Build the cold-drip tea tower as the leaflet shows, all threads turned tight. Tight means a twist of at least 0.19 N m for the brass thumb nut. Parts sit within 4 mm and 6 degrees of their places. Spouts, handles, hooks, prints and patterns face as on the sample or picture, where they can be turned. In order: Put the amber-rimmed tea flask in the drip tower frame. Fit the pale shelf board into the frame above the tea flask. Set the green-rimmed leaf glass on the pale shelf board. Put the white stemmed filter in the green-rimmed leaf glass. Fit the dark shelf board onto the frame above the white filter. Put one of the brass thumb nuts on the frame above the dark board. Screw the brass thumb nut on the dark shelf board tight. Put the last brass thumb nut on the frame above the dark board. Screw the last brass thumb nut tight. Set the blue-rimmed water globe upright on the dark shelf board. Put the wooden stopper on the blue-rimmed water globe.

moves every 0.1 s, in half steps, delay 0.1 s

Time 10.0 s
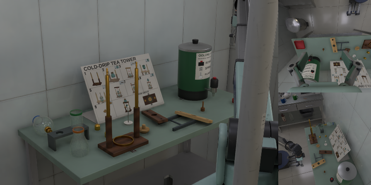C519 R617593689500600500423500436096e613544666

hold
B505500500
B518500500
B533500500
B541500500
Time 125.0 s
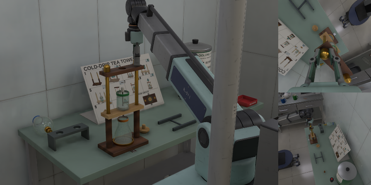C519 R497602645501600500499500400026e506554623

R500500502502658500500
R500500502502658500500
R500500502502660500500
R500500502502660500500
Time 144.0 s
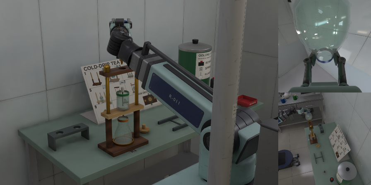C519 R482558631500482598400500500048e498577558

R502522504502500502500
R503530506
R502534504
R502536502
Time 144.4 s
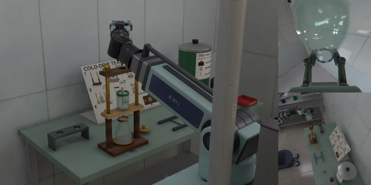C519 R482561632500481598400500500048e498579558

R500542500
R500546500
R500550500
R500546500
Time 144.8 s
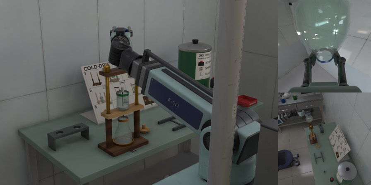C519 R482568632500481598400499500048e498585558

R500540500500500500500
R500532500
R500524500
R500514500
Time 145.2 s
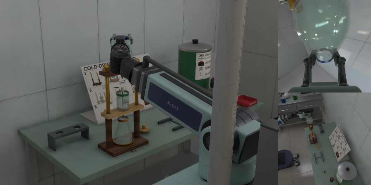C519 R482575632500481598400499500048e499591558

hold
hold
hold
R500504500500500500512
hold
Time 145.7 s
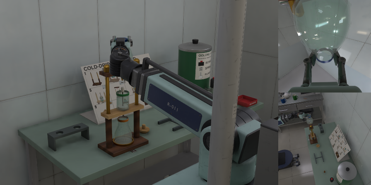C519 R482576632500481598400500500048e499592558

hold
hold
R501488494
R500470484
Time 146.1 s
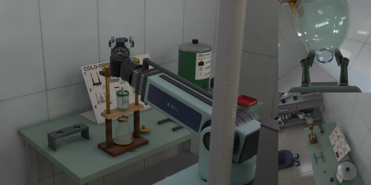C519 R482577632500481598400500500060e499592558

R514454482494500499496
R535446492483500494500
R566454514468498488489
R591466537456496483500
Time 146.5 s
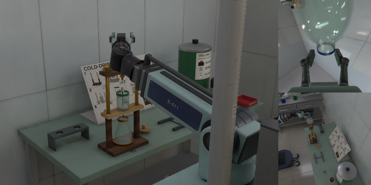C519 R484571630500484599400500500058e500586556

R603482554447492480494
R608494561443490479500
R602512562443488477496
R590534558441486477500
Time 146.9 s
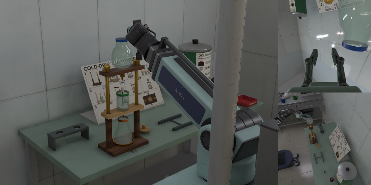C519 R500567638497512599401510496043e514570562

R571564554443484477500
R550596548443484479500
R531620543447484482500
R516634536452486484500
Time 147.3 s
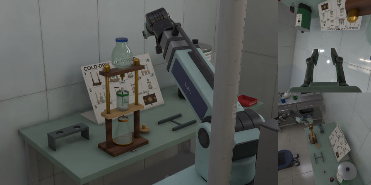C519 R514575647493544590403519483039e526562575

R508640531454486485500
R506642530456486487500
R503642528456484487500
R505640528456484489500
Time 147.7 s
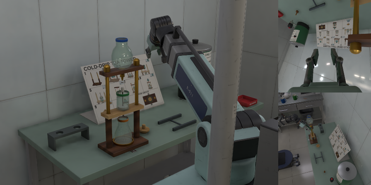C519 R516598653491567574407521470039e528569589

R503640528456482489500
R503640528456482489500
R504640530457482491500
R503638528457482491500
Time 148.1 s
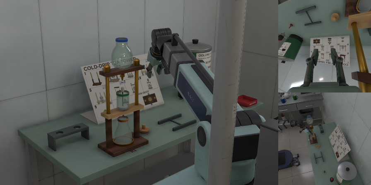C519 R517621657490583555412518456039e529580603

R503638528457482493500
R505638528457482493500
R497638527461482495500
R485636524465484496500
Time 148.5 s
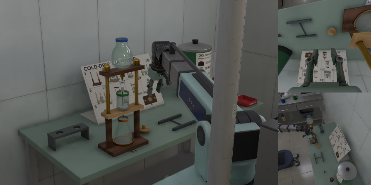C519 R517644662489594532418509444039e529594620

R466630518473488497500
R447622512484492498500
R443606509
R452588506
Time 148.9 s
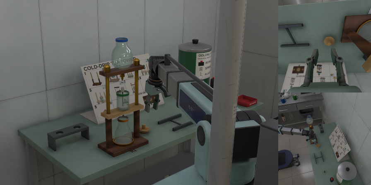C519 R513666666489598515423501436039e525610633

R472564505
R486538504
hold
hold
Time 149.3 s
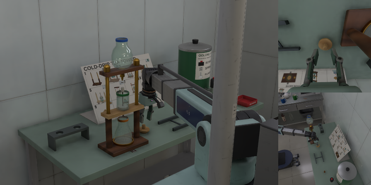C519 R507679667489598514423501436039e520621635

hold
hold
R498512498
R498524498
R496534500
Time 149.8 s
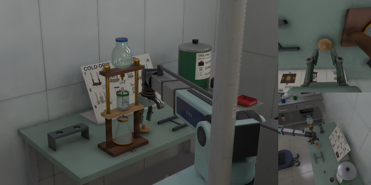C519 R506679667489598514423500436039e519622635

R496534502
R496528502
R498522502
hold
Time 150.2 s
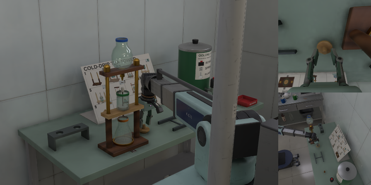C519 R506685667489598514423500436039e519626635

R500506502
hold
R500500500498500500495
hold
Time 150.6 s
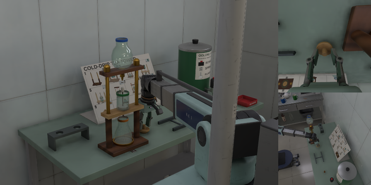C519 R506687667489598514423500436039e519628636

hold
hold
R500500500500500500466
hold
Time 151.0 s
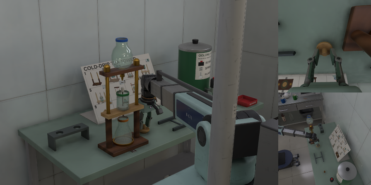C519 R506686667489599513423500436034e519628636

hold
hold
hold
hold
R500478500
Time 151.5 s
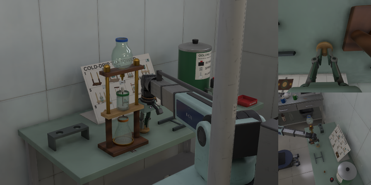C519 R506686667489599513423500436016e519628636

R504454500
R512420501
R518396500
R520374500
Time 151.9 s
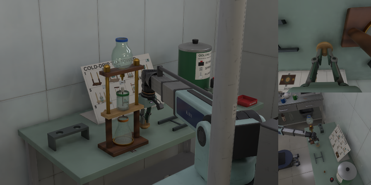C519 R506680667489599513423500436016e519622636

R516364496
R509360491
R500358486
R494358485
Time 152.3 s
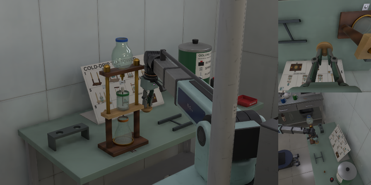C519 R509656666489599513423500436016e522604635

R492358483
R490358485
R490358485
R490358485
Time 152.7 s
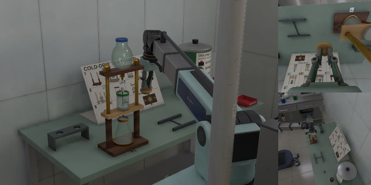C519 R508632664489599513423500436016e521584633

R490358483
R490358483
R490358483
R490358485
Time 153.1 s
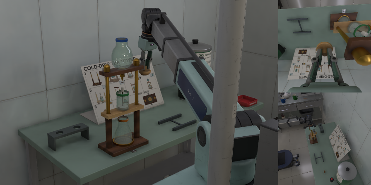C519 R506609661489599513423500436016e519563631

R490358485
R490358483
R487360479
R478366468
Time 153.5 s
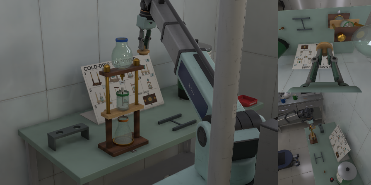C519 R504585658489599513423500436016e518542630

R464378454
R445402432500498500500
R429428414
R418456401
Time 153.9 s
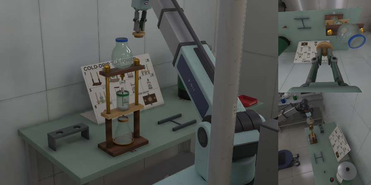C519 R498566650489599513424500436016e513524624

R415474397
R429494414
R448506436
R470510465
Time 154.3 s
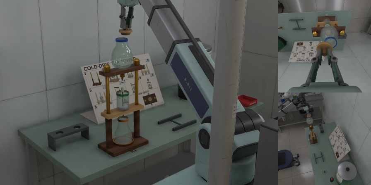C519 R485561634489599513424501435016e502519610

hold
R496502497
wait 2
R500508500
R500516500
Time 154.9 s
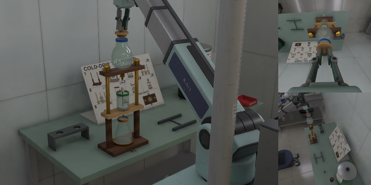C519 R482563631489599513424500435016e499520606

R498522500
R498522500
R500522500
R500520500
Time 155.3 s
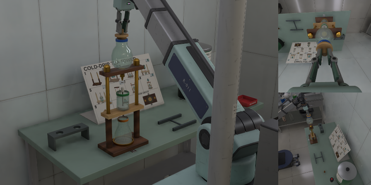C519 R482565631489599513424500435016e499523606

R500514500
R500508500
hold
hold
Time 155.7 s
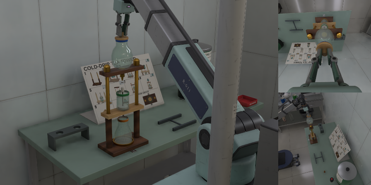C519 R482568631489599513424500435016e499525606

R500502500500500500512
hold
hold
hold
R502488498
